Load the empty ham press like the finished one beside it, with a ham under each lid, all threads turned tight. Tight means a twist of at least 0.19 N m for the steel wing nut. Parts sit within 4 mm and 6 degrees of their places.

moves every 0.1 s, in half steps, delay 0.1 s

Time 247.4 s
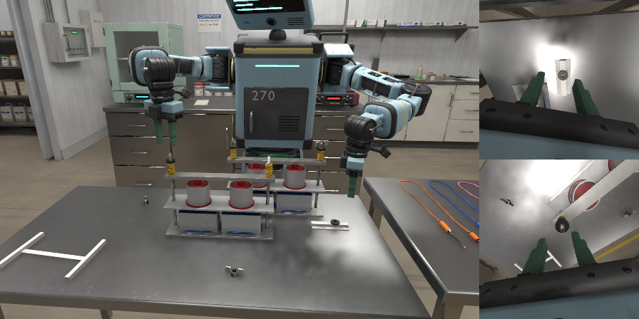C521 R441573479500600500587500450042e408518549 L587620483501600501468501405048e648548529

L460574494498486500500
L468556495498490500500e466526487
L477538497500492500500
L490518500
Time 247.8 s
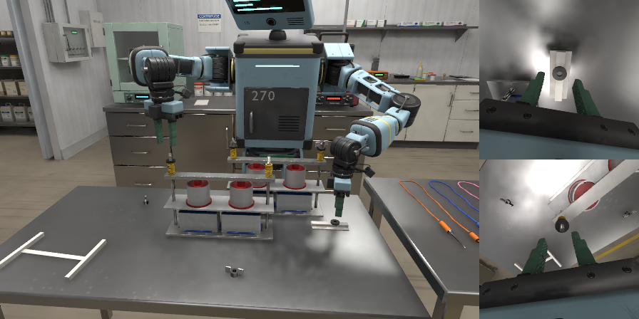C521 R441574479500600500587500450042e408518549 L579635482501600500478500403048e638557526

L496504501
hold
hold
L500510500
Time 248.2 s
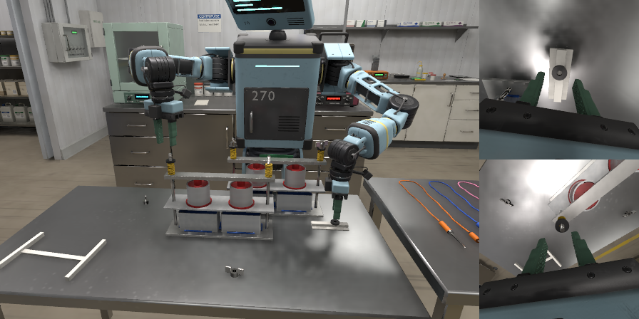C521 R441573479500600500587500450042e407518549 L578636482501600500479501402048e636558525

L502520500498500500500
L502532500
L500536500
L498534500
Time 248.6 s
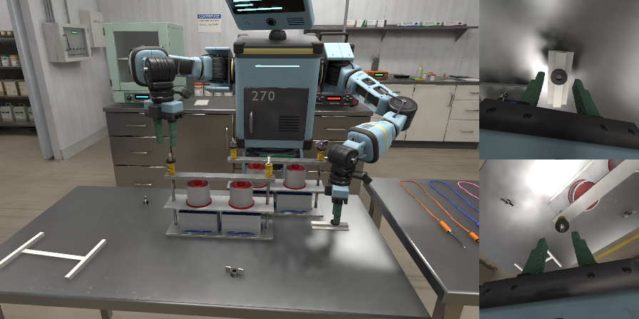C521 R441573479500600500587500450042e407518549 L578641482500600500479500402048e636560526

L500524500
L500512500
hold
hold
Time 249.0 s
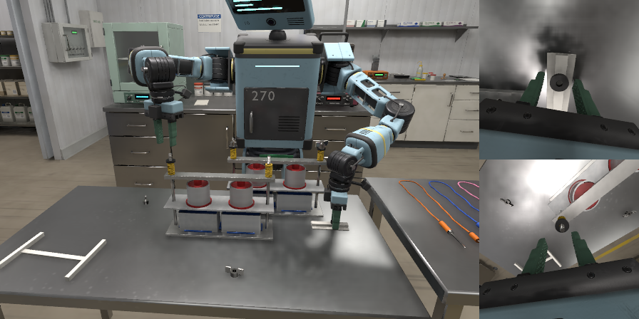C521 R441573479500600500587500450042e407518549 L578646482500600500479500402048e634563526

L500500500500500500469
hold
hold
hold
hold
